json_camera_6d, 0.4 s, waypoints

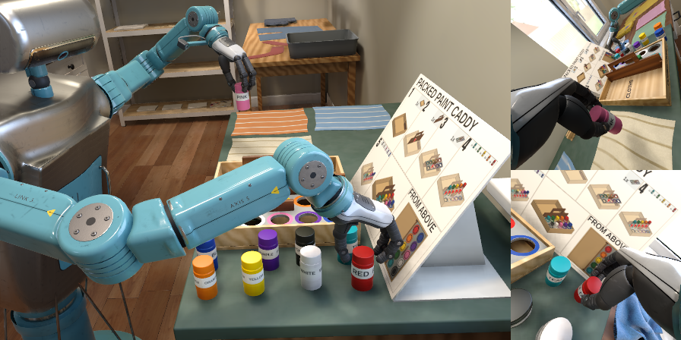R 178 138 742, 6 83 55, 99 -11 6, 40, tips 15 19 124, 21 74 126, 4 74 126. L -39 -221 1197, 25 92 31, -66 -7 75, 29, tips 15 -23 124, 22 -68 125, 4 -68 125. Base. Camera 518, -7 -90 -42
{"right": {"position": [0.178, 0.138, 0.742], "rotation": [-0.107, -0.542, 0.833, 0.992, -0.108, 0.058], "gripper": 0.040, "thumb": [0.015, 0.019, 0.124], "index": [0.021, 0.074, 0.126], "middle": [0.004, 0.074, 0.126]}, "left": {"position": [-0.039, -0.221, 1.197], "rotation": [-0.711, 0.391, -0.584, -0.657, -0.075, 0.750], "gripper": 0.029, "thumb": [0.015, -0.023, 0.124], "index": [0.022, -0.068, 0.125], "middle": [0.004, -0.068, 0.125]}, "base": [0.000, 0.000, 0.000]}

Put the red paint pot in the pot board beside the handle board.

{"right": {"position": [0.178, 0.138, 0.742], "rotation": [-0.108, -0.542, 0.833, 0.992, -0.108, 0.058], "gripper": 0.027, "thumb": [0.015, 0.025, 0.124], "index": [0.021, 0.065, 0.126], "middle": [0.004, 0.066, 0.126]}, "left": {"position": [-0.040, -0.221, 1.197], "rotation": [-0.711, 0.391, -0.584, -0.657, -0.075, 0.750], "gripper": 0.015, "thumb": [0.016, -0.040, 0.120], "index": [0.021, -0.057, 0.122], "middle": [0.004, -0.062, 0.123]}, "base": [0.000, 0.000, 0.000]}
